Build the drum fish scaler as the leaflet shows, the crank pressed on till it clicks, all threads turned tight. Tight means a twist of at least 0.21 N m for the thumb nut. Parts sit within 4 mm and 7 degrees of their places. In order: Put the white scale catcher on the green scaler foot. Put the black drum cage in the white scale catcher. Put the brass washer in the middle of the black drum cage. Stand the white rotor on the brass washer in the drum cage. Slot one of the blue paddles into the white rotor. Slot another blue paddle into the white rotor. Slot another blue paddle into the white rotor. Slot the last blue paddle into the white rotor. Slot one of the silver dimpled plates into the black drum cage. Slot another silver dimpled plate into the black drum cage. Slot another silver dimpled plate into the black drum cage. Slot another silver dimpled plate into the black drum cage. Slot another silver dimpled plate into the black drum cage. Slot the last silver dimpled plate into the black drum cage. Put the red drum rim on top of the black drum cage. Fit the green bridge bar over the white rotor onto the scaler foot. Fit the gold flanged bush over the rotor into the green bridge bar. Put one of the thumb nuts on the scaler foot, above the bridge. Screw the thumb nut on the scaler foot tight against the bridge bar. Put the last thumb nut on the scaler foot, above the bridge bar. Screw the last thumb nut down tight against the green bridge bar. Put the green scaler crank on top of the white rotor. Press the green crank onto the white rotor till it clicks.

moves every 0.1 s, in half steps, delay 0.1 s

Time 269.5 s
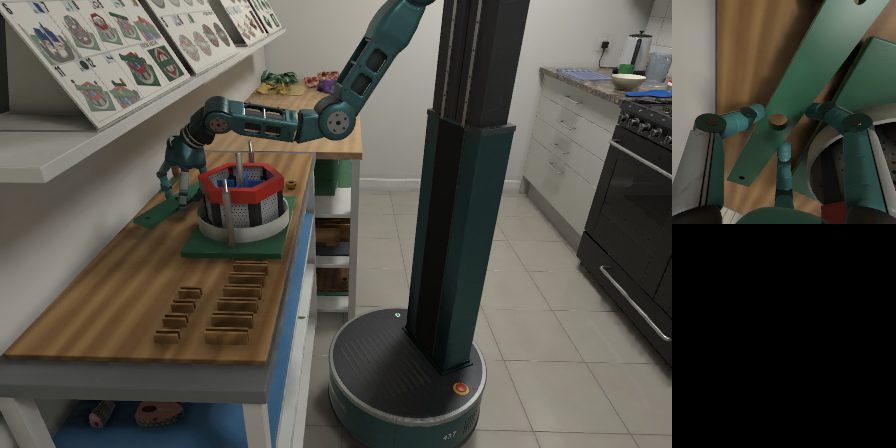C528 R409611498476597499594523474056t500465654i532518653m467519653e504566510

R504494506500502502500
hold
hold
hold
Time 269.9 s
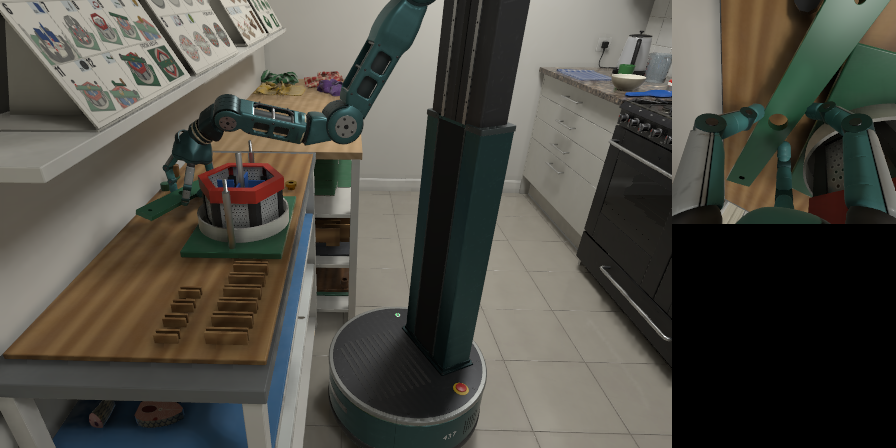C528 R411610500472596498592527470056t500465654i532518653m467519653e507568511

R502496500
R502492500
R502478500e502482500
R500462500e502464500
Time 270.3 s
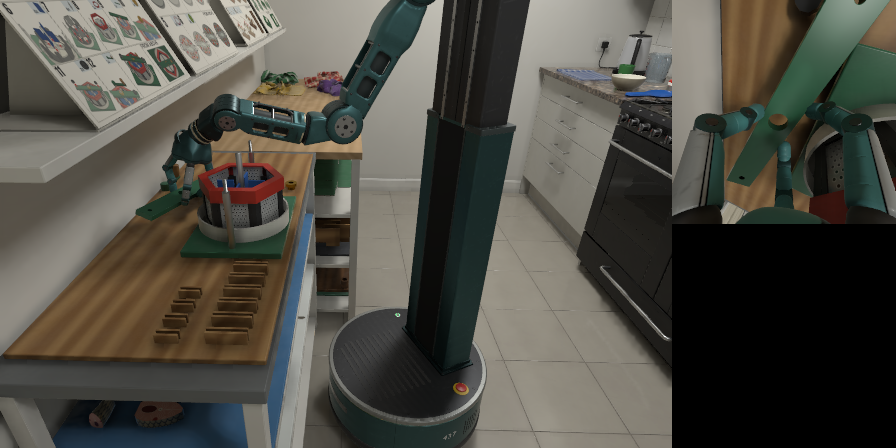C528 R411609500472596499592526470056t500465654i532518653m467519653e507566511

R500450500e500456500
R502452500e500458500
R502458500e502458500
R500472500e502468500
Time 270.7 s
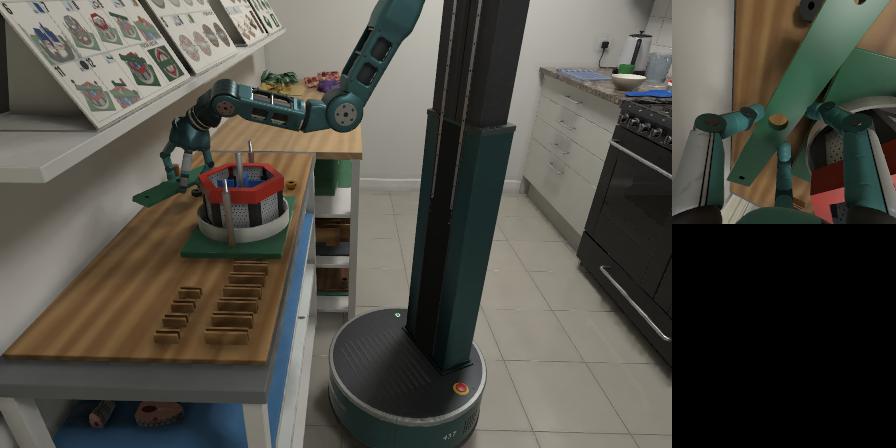C528 R411600500472596499592527470056t500465654i532518653m467519653e507559511

R500490500
hold
hold
hold
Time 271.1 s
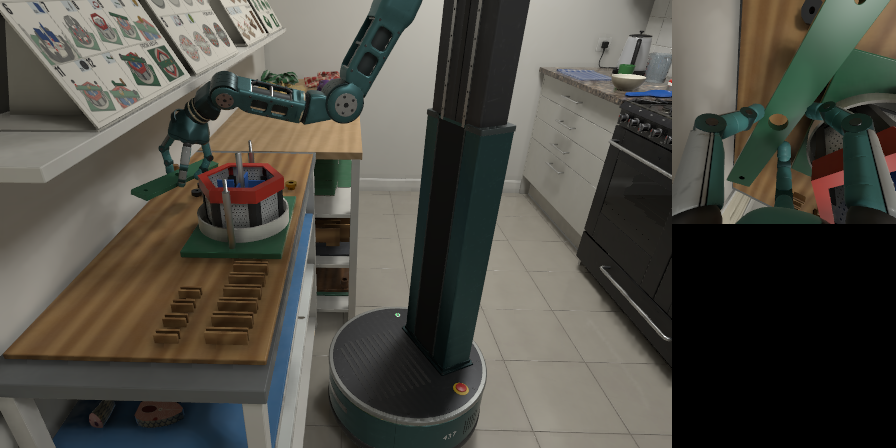C528 R411598500472596499592526470056t500465654i532518653m467519653e507555511

hold
R516482506498504506500
R530470514498506510500
R542464515498506510500
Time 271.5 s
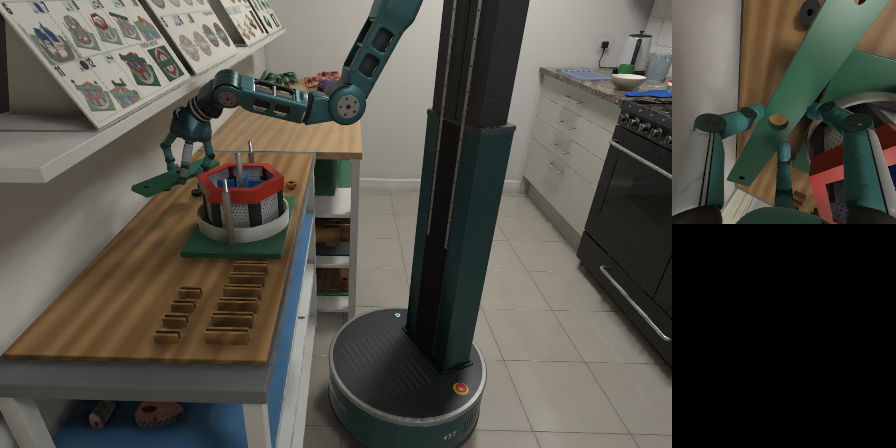C528 R413595501469595498590529468056t500465654i532518653m467519653e508556511

R546462511498504508500
R546464505
R542468499500498500500
R544466493502494494500
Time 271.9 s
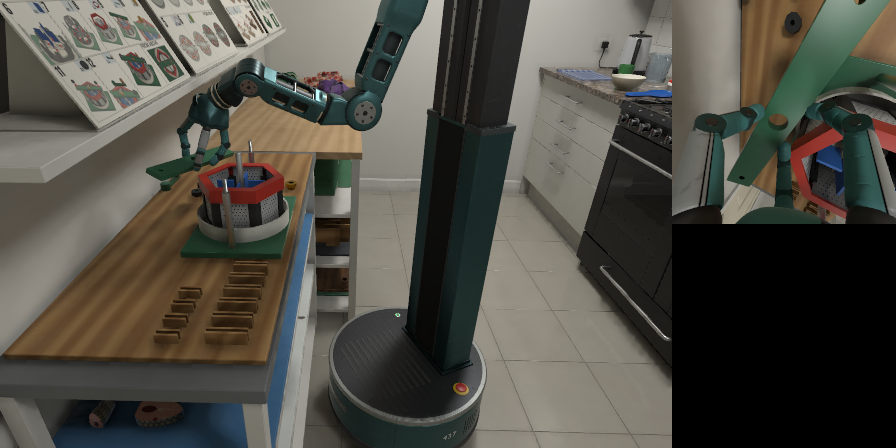C528 R422588503465593498588533466056t500465654i532518653m467519653e518560513

R548464487502492490500
R554456477504488482500
R556448469504484476500
R552450465504482474500
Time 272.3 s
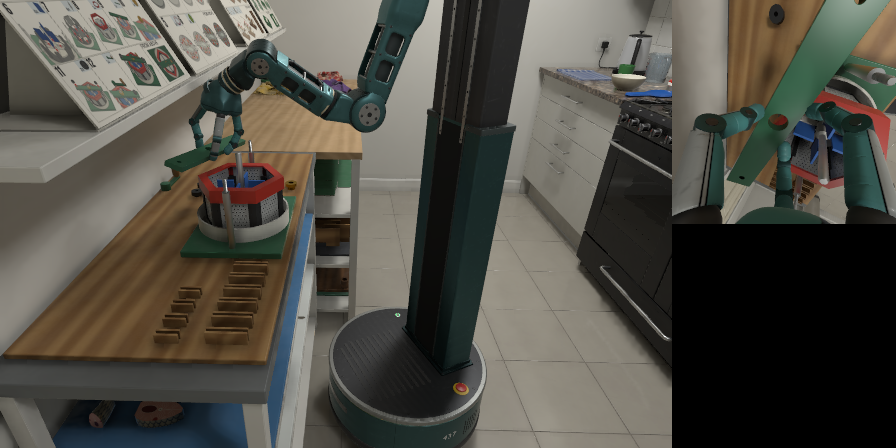C528 R435578498476597497594523475056t500465654i532518653m467519653e519560512

R546460467504482476500
R542470469504482480500
R536480474504484484500
R534490476504486486500
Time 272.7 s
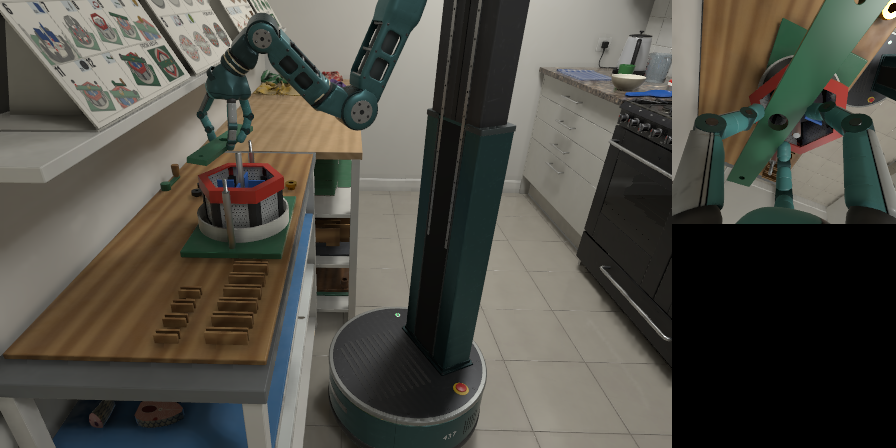C528 R443572492489599498599510486056t500465654i532518653m467519653e515559509

R532500478504488488500
R528508480502490490500
R524514484502490492500
R514510492
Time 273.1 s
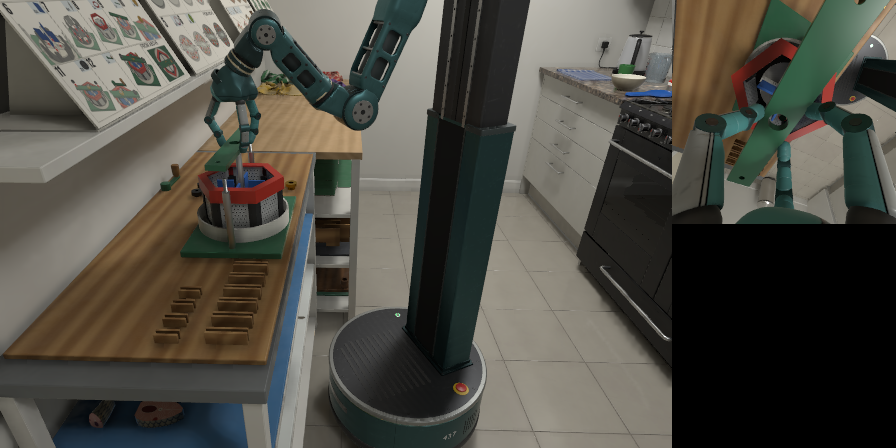C528 R450573488498600500600502495056t500465654i532518653m467519653e515558507

R506502498500498498500
hold
hold
R496498500
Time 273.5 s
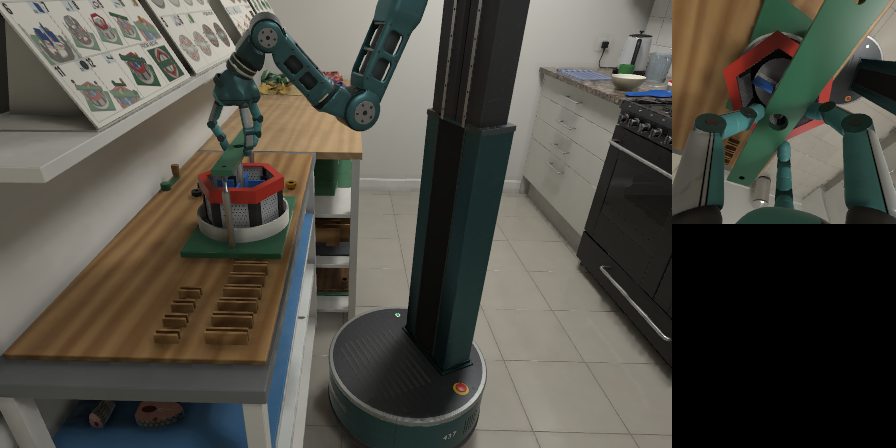C528 R451574487499600500600501497056t500465654i532518653m467519653e516559507

R496502500
R498510502
R500518502
R500516500
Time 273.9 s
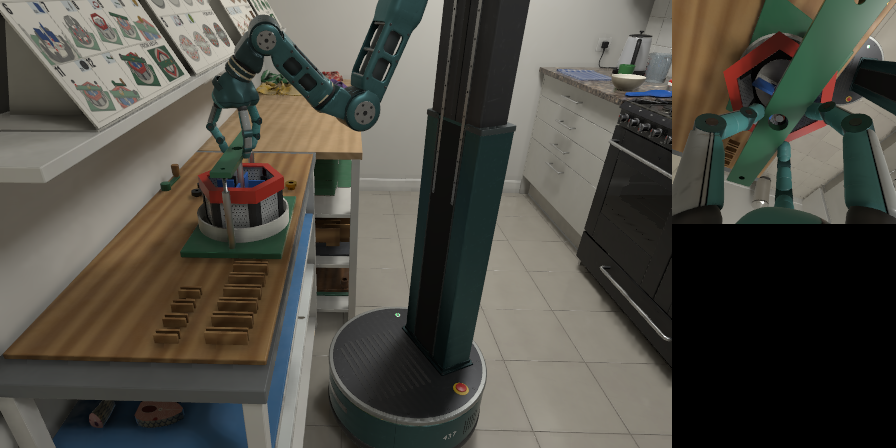C528 R450576487499600500600501497056t500465654i532518653m467519653e516559507

R502510500
R502508500
R500512500
R500522500
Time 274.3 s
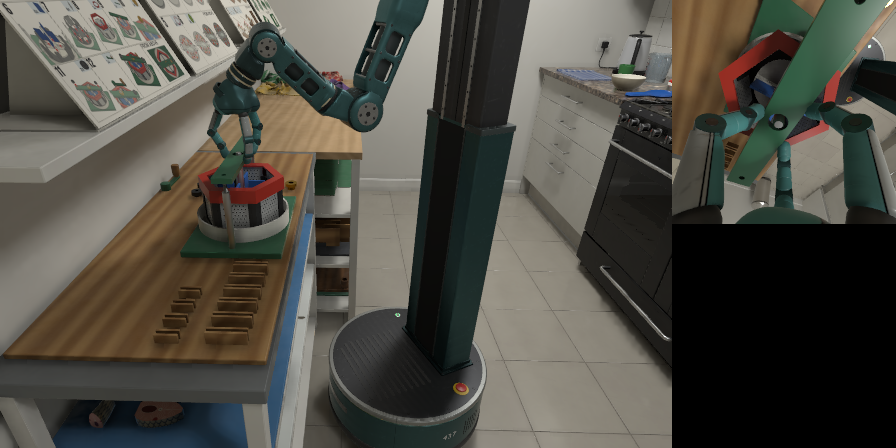C528 R450579487499600500600501497056t500465654i532518653m467519653e518560508

R502530500
R500526500
R500516500
hold
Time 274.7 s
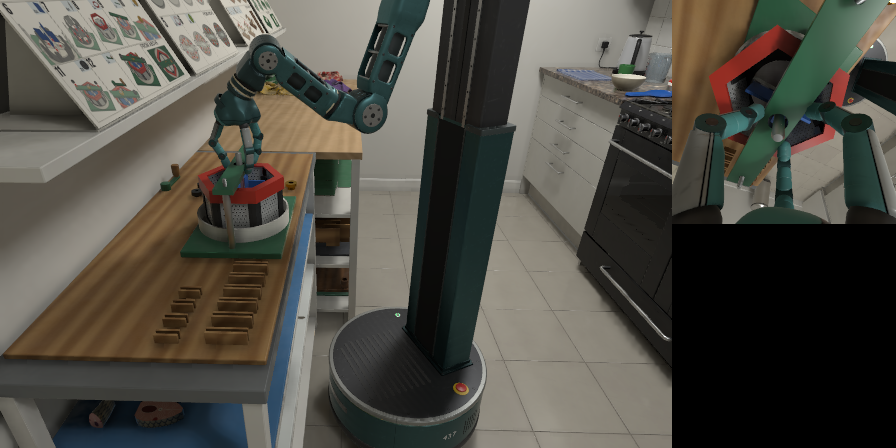C528 R450585487500600500600501497056t500465654i532518653m467519653e520561509

hold
R500500500t500512497i493496499m506496499
Rt500504499i498499500m502499500
Rt500499500i501500500m499500500
Rt500499500i501501500m499501500
Rt500499500i502501500m498501500
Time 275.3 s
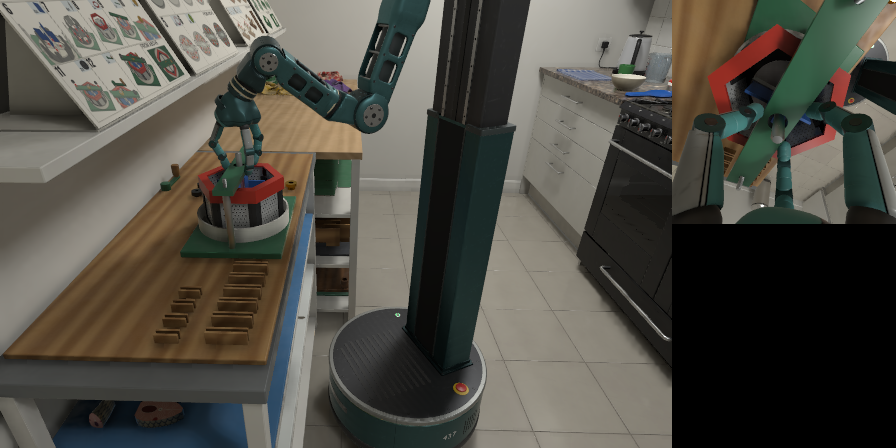C528 R450585487499600500600501497060t500463654i533519654m466519654e521561509

Rt500498500i502501500m498501500
Rt500494499i505503499m495503499
Rt500491499i508505499m492505499
Rt500494499
Rt500498499i502501499m498501499
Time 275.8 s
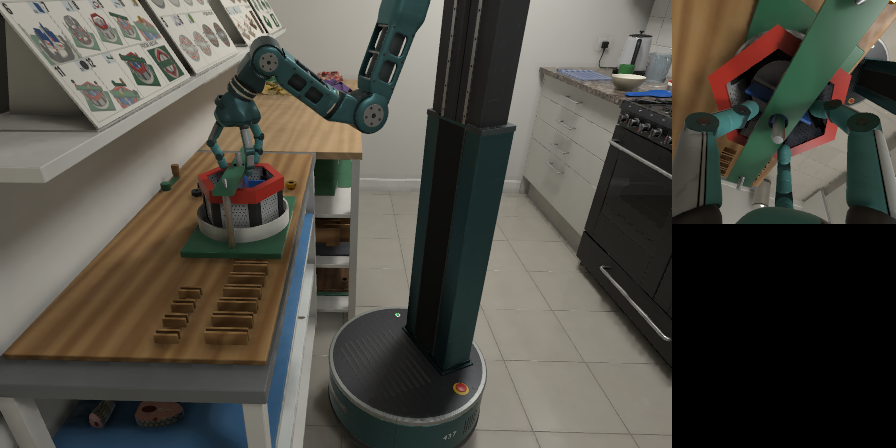C528 R450585487499600500600501497073t500456653i539523653m460523653e521561509

Ri499499500m502499500
hold
R502498500t500503500i498499500m502499500
R502482502500502500500t500508500i494496500m506497500
R504466508500504502500t500507500m506496500
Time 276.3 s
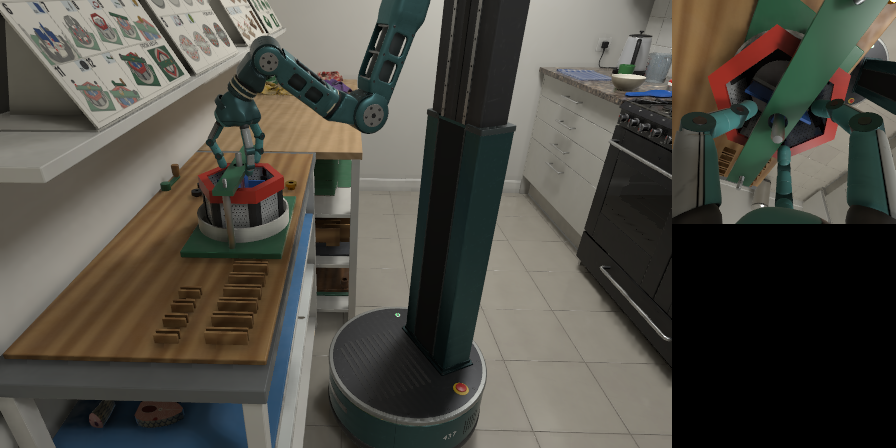C528 R451585487499600500600501497072t500457652i539522653m461522653e521561509

R514470524500510502500t500504499i494496499m507496499
R527484544500516502500t500502500i498499500m502499500
R539492559500522502500t500503500i496498500m504498500
R547496569500526502500t500505499i494496498m506496498
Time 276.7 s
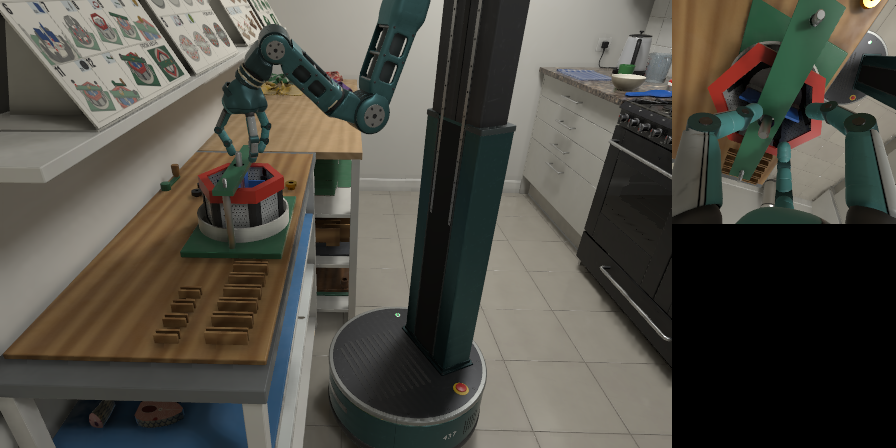C528 R454580494497600500599503488059t500463652i533519652m467519652e522561510

R549504571500530502500t500501500i498499500m502499500
R547510569500530502500t500503499i496498499m503498499
R541518563502526500500t500507499i492495498m508495498
R533524560502524500500t500501500i498499500m502499500
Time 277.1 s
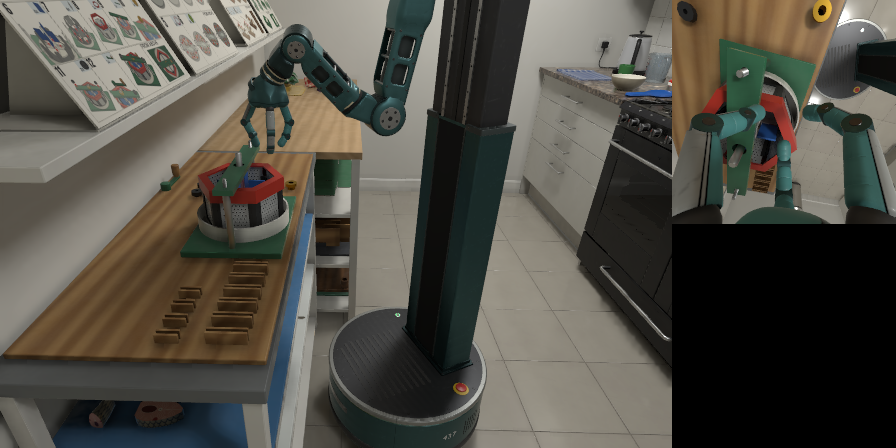C528 R465581509495600500594504467050t500467652i529517652m471517652e532564516

R525532558500524500500t500498501i503502501m498501501
R521542560500524498500i505503502m495503502
R515556566500526498500
R511568570500530498500
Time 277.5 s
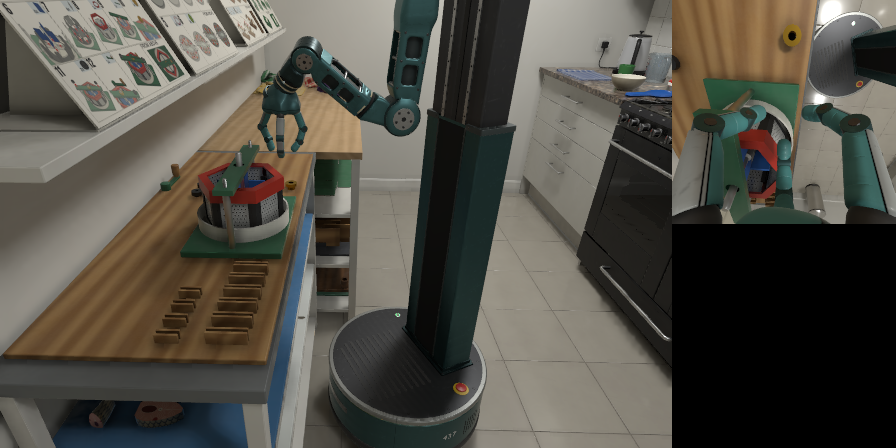C528 R470589522496600501587504450050t500467652i529517652m471516652e542565520

R507578572500530498500t500499500
R503580570500530498500
R501578566500528498500
R501572560500524498500
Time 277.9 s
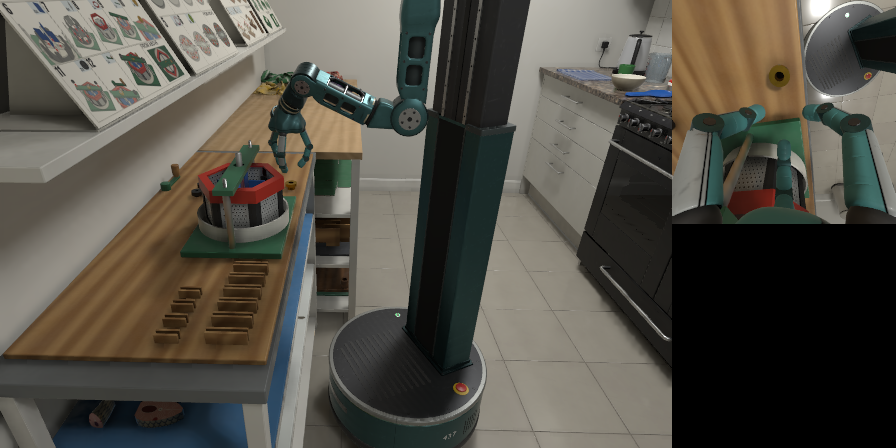C528 R471605537499600500573501432051t500466652i529517653m471517652e548565520

R501558548500520498500
R498540534502514500500
R498520518
hold
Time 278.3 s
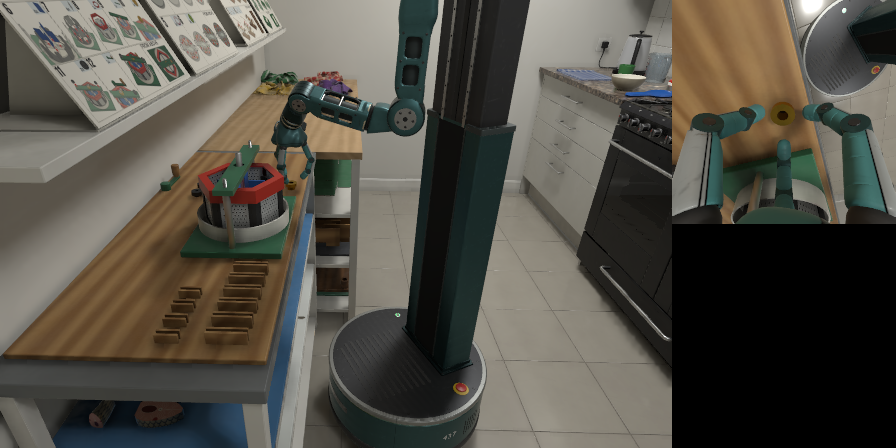C528 R471617547500600500564500423051t500466652i529517653m471517652e547566520

hold
R500500500500500500500
R500500500
R500502500t500502500i497499500m502499500
R498508500t500504500i496497500m504497500
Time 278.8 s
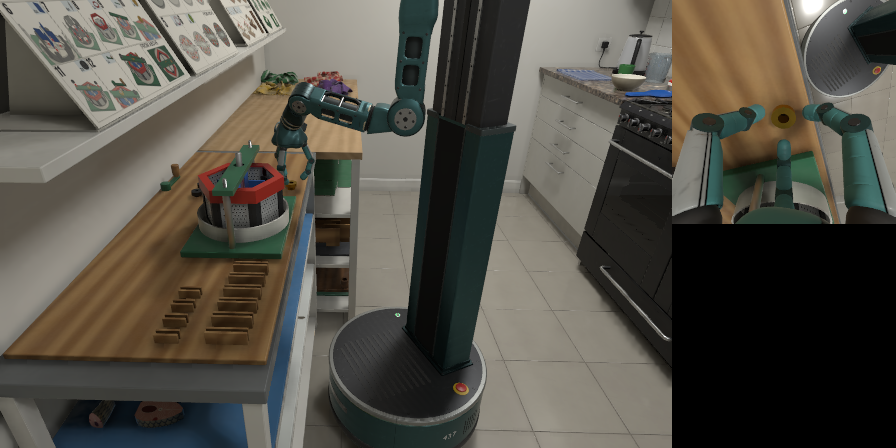C528 R471617547500600500564500423051t500466652i529517653m471517652e547566520

R498516498500500498500t500504500
R498520498t500504500i496497500m504497500
R498518500t500504500i496497500m504497500
R500510500t500504500i496497500m504497500
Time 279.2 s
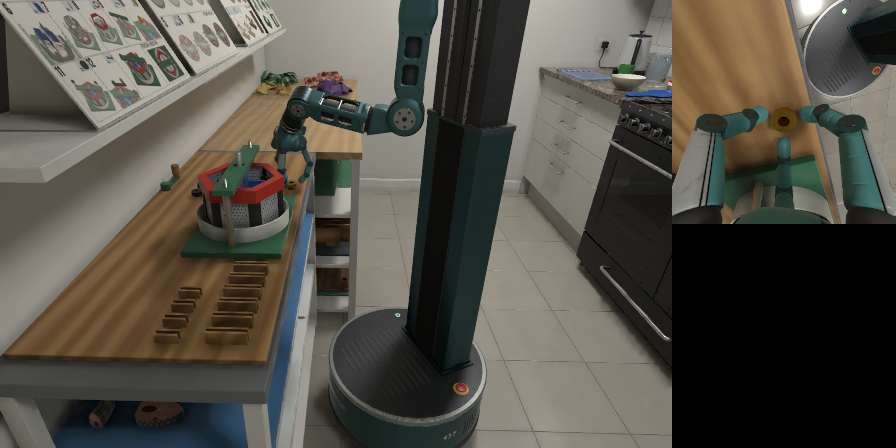C528 R471620547501600500564500423041t500471652i525514653m475514652e547566520

Rt500504500i496497500m504497500
Rt500504500i496497500m504497500
R500500500t500504500i495497500m504497500
Rt500504500i499500500m505497500
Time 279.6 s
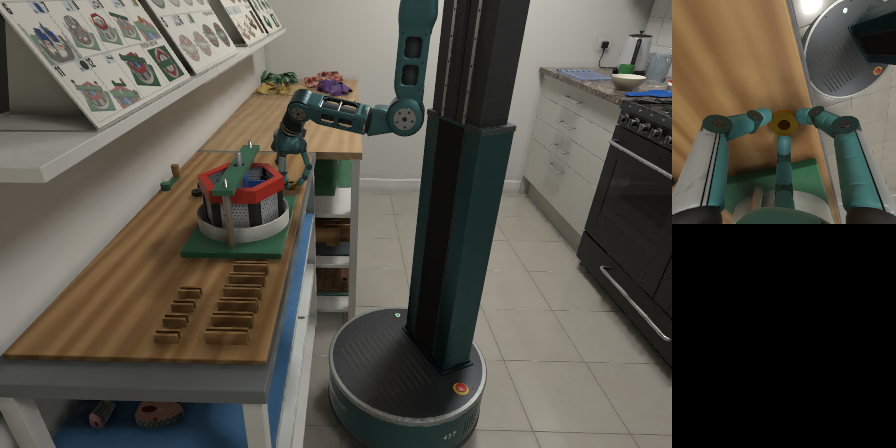C528 R471621547500600500564500423030t500476652i520512653m480511653e547566520

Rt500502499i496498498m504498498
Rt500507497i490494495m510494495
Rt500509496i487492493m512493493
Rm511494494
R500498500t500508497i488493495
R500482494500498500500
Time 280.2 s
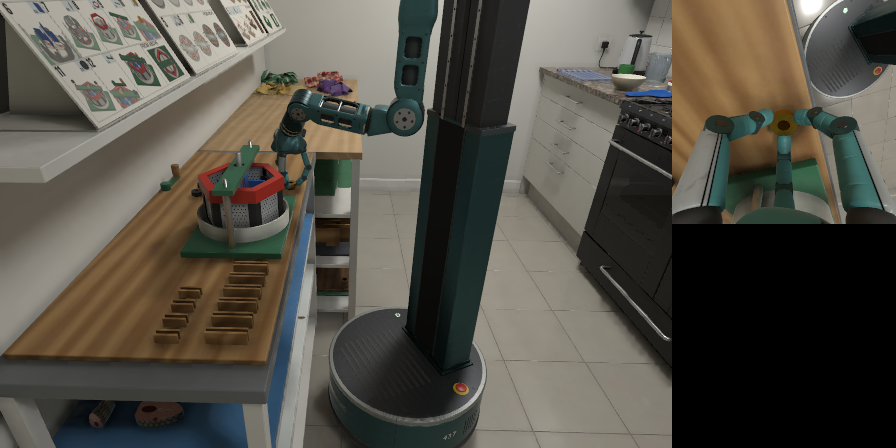C528 R471621547500600500564500423028t500477652i519511652m481511652e547566520

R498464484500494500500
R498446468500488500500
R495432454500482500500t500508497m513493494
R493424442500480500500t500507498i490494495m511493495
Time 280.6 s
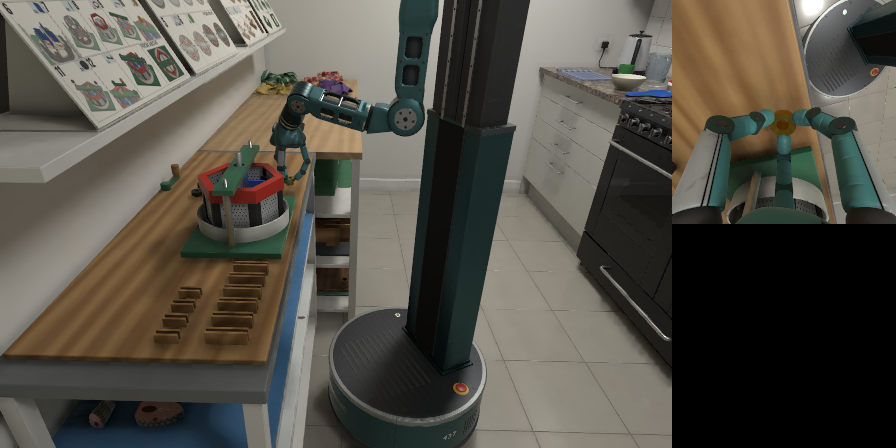C528 R471614543500600500567500426019t500481650i514508651m485509650e547566520

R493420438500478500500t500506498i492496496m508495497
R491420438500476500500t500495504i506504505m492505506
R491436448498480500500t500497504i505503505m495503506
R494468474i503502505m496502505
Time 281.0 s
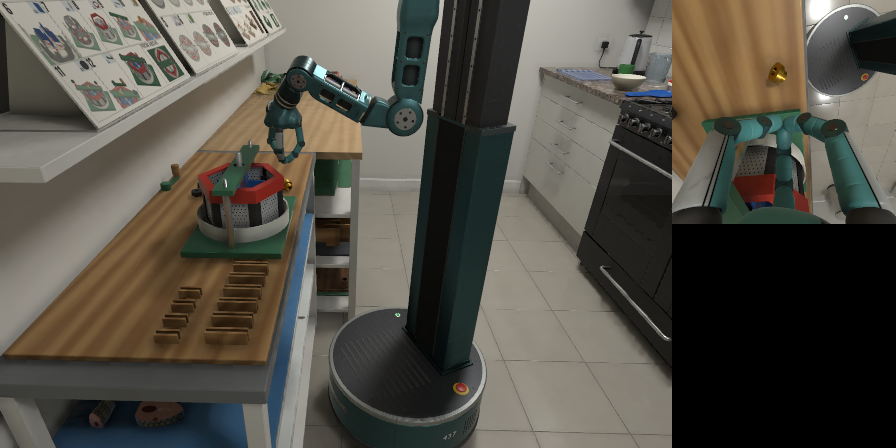C528 R469597530499600501579501438003t500487649i507504648m493504648e544565520

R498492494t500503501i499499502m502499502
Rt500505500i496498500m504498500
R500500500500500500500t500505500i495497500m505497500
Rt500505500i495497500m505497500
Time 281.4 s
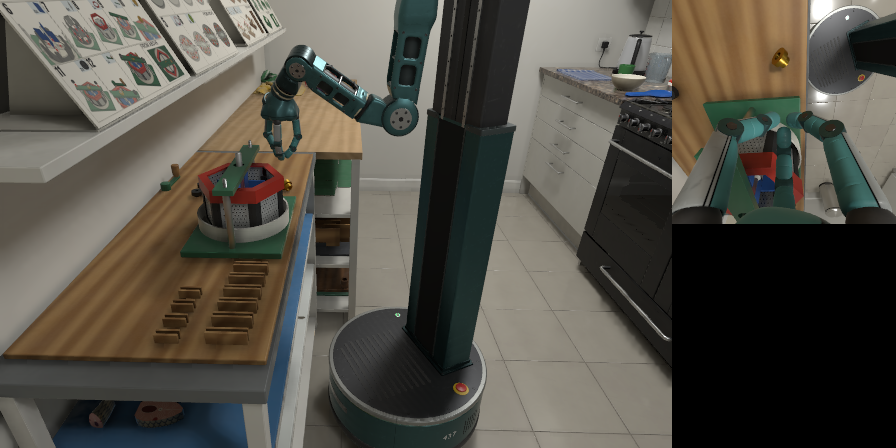C528 R469593527499600500581501442006t500487652i509505653m490506653e542565520

R500502502t500505500i495497500m505497500
R498514514498504498500t500505500
R494530530498508496500t500502499i496498498m504498498
R487550548496512494500t500505498i492496496m508495496
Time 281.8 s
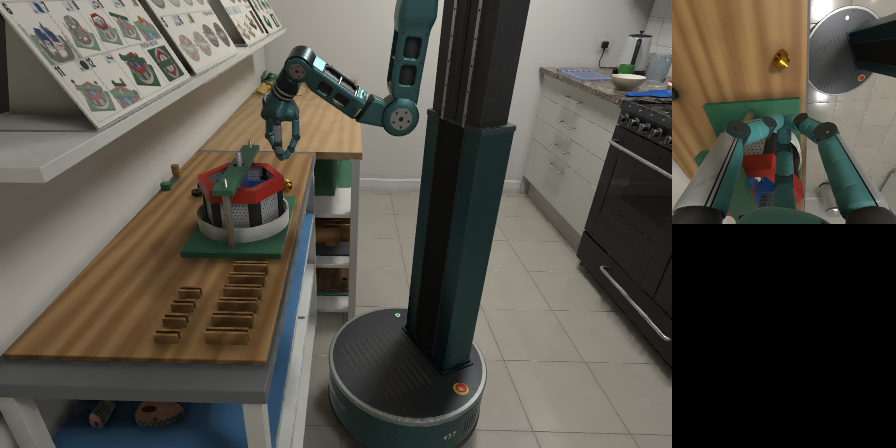C528 R468594528500600500581500441000t500491653i507504654m493504654e542565520

R485564562494514494500
R485568568494516494500t500505498
R485566566494516494500
R489554552496512494500
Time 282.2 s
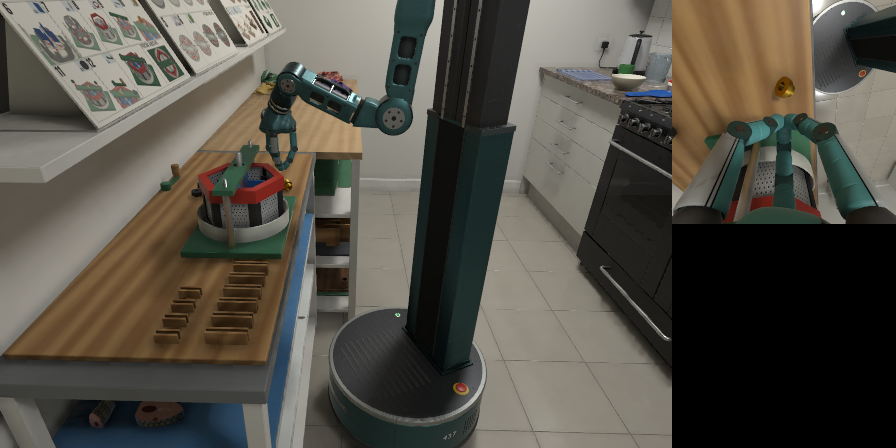C528 R466607540505600495574493433000t500492653i506504654m494504654e539565521

R492540538498508496500i493496496m507496496
R496522522
hold
R500500500
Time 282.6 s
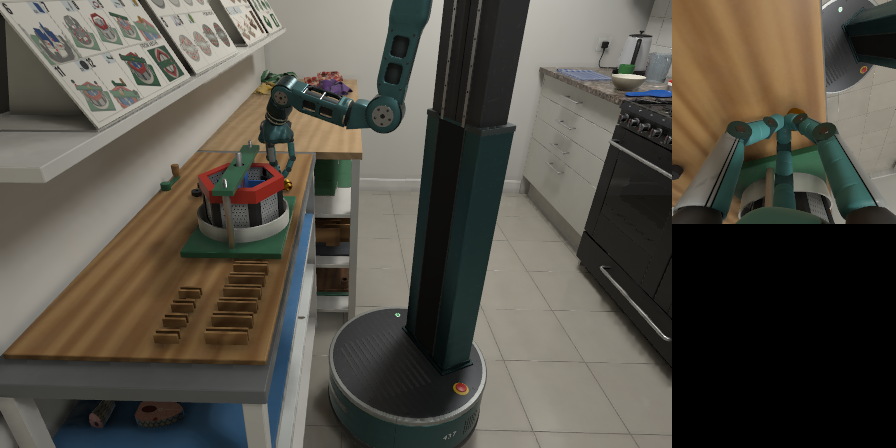C528 R464616549508599492569489429000t500492653i506504654m494504654e535565523

Ri494496496m506496496
hold
R502504496500502500500
R506510492
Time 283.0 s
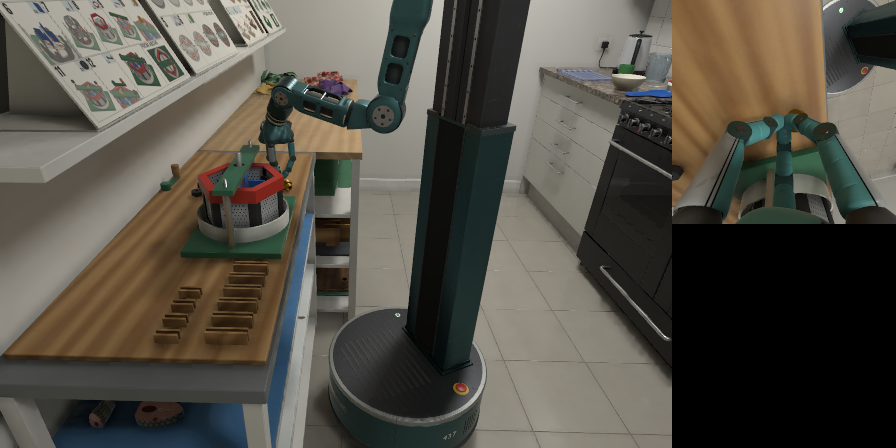C528 R464616549507599493569490429000t500492653i506504654m493504654e535565523

R508510490
R508506490
R506500492i494497496
R506498494m506497496
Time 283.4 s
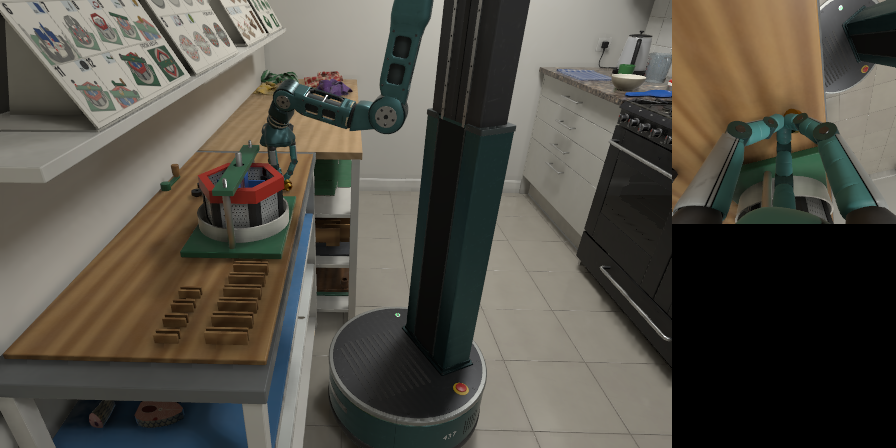C528 R465618547507599492569490428000t500492653i506504654m493504654e537565523

R506496494
R508496492
R508496492
R506498494
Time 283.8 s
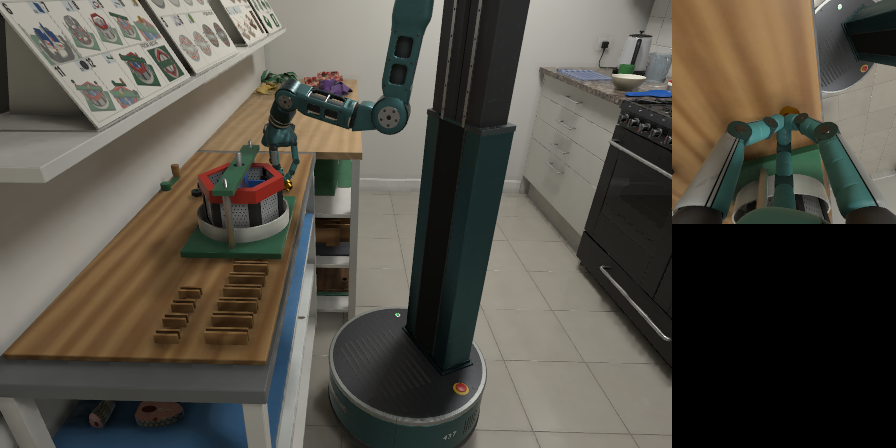C528 R467617545507599492569489428000t500492653i507504653m493504653e539565522

R506498494t500504498
R506498492i495497497
R506498492
R508498492m505497497
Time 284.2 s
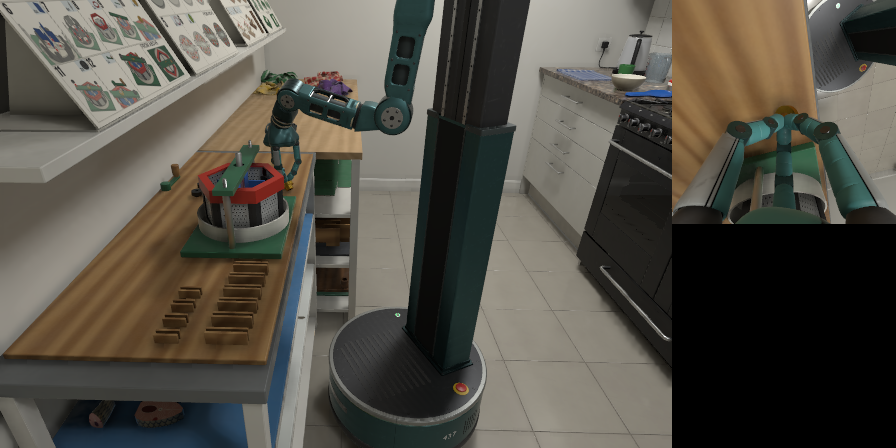C528 R468616544507599492569490428000t500492653i507504653m493504653e540565522

R508500494
R508502494
R506500492
R506496492
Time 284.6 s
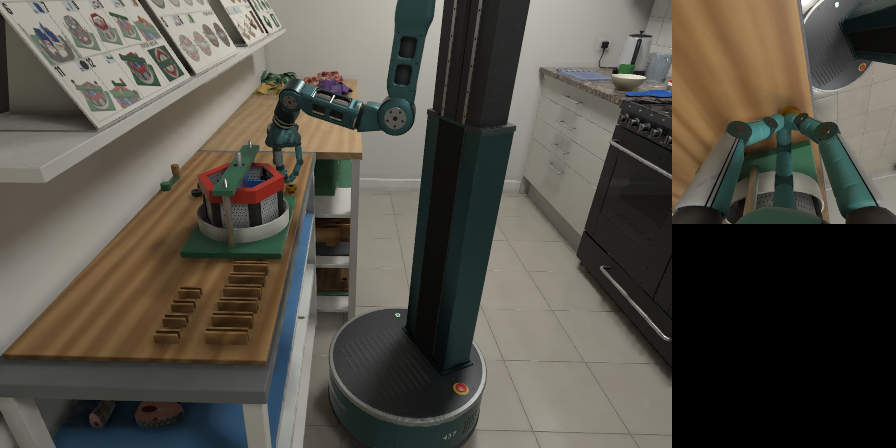C528 R470616542507599492569490428000t500492653i507504653m493504653e542565521

R504496496
hold
hold
R504494496506504504500
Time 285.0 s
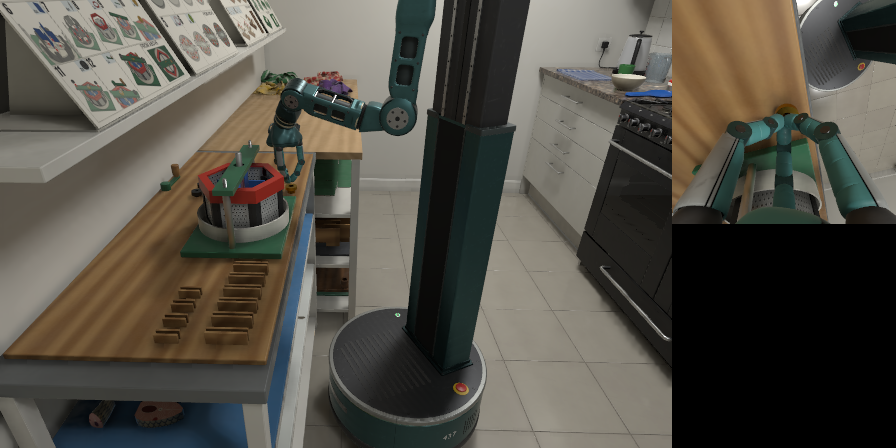C528 R470616542507599493569490428000t500492653i507504653m493504653e543565521

R506492494510508510500t500497499i501501498m499501498
R508502494510508510500t500484500i514508500m486508500
R508514494508506508500t500475500i523513500m477513500
R504514496506504504500t500478500i522513500m478513500
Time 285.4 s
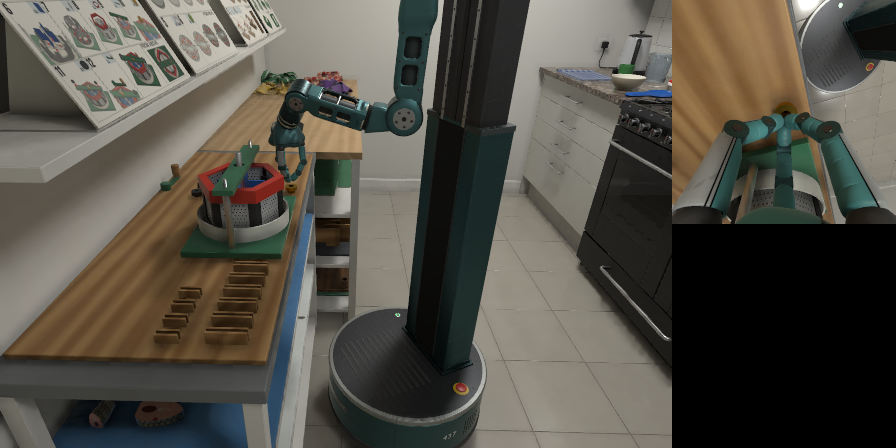C528 R471616541501600499565498424014t500483653i513507652m487507652e548566520

R500506500502502502500i514508500m486508500
hold
hold
R502508500t500503500i498499500m502499500
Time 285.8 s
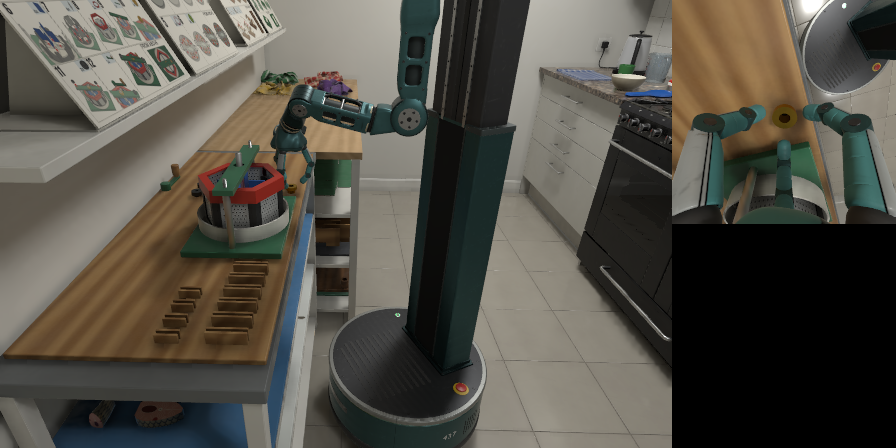C528 R472617540500600500564500424052t500466652i530517652m470517653e549565520

R504516500500498500500t500504500i496498500m504498500
R502520500t500504500
R500518500t500504500i496498500m505497500
R500512500t500504500i496497500m505497500
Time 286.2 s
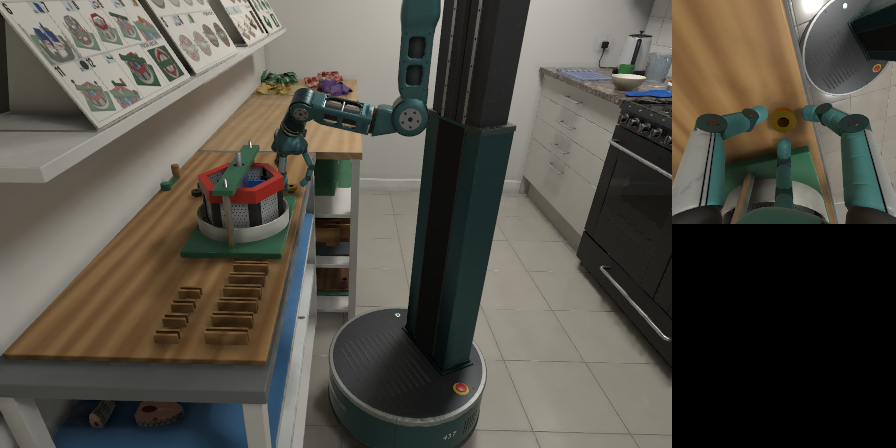C528 R472620540500600500565500424046t500470652i527516652m472516653e549565520

R500504500t500504500i496498500
Rt500504500i496497500m505497500
Rt500504500i496497500m505497500
Rt500504500i496497500
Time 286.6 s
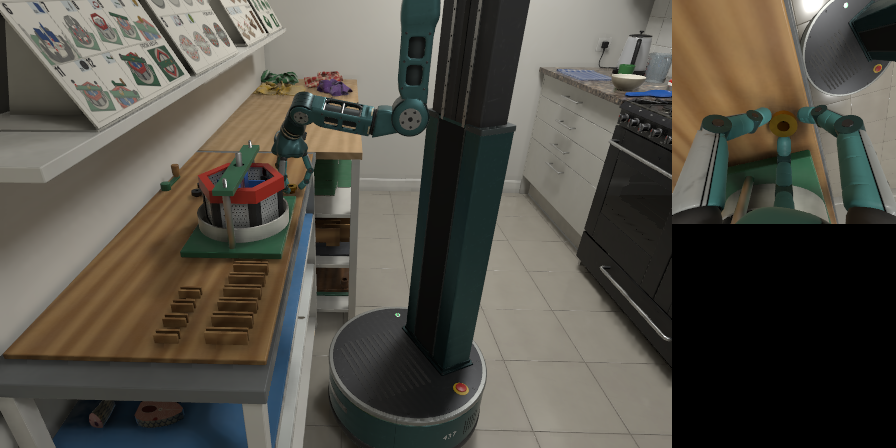C528 R472621540500600500565500424034t500475652i522513652m478513653e549565520

Rt500504500i496497500m505497500
Rt500499500i496497500m500500499
Rt500503499i496498498m505497498
Rt500508497i490494495m511493495
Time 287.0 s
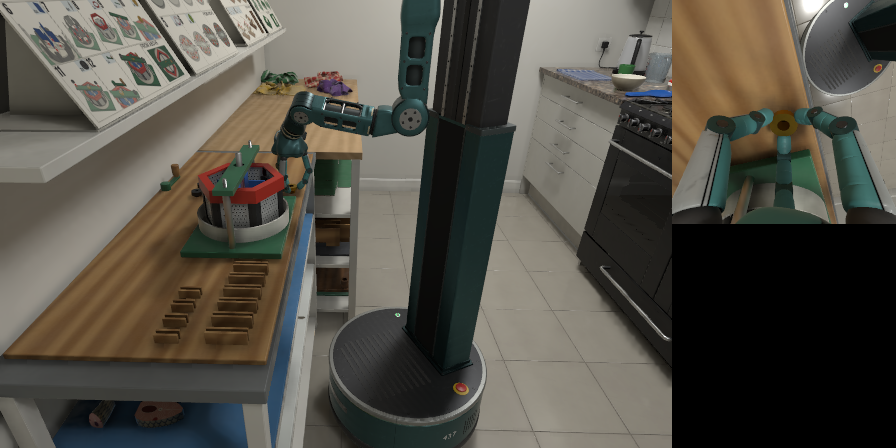C528 R472621540500600500565500424030t500476653i519511653m480512653e549565520

Rt500511496i489494494m513492494
hold
hold
R500482494500498500500
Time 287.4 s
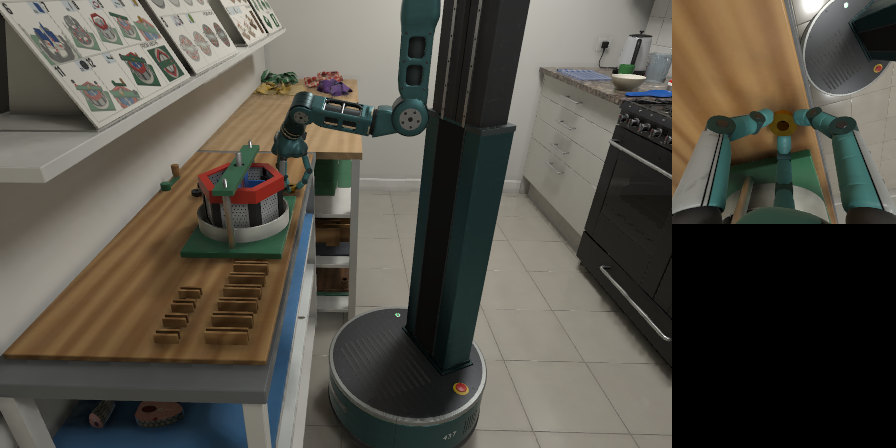C528 R472621540500600500565500424027t500477653i518511652m481511652e549565520

R500464484500494500500m511493495
R500446468500488500500
R497434454500482500500
R497424444500478500500t500511495i489493494m513492493
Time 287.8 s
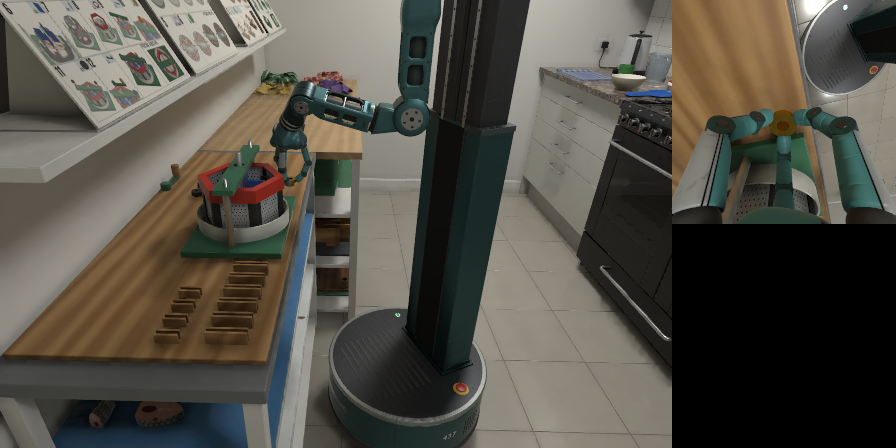C528 R472612536499600500570501428027t500477653i518511652m481511652e550565520

R495420440500476500500t500513495i487492494m514491493
R493420438500476500500t500514494i486491493m516490492
R489424438500476500500i486491493m515490492
R483430440498478500500m515490492
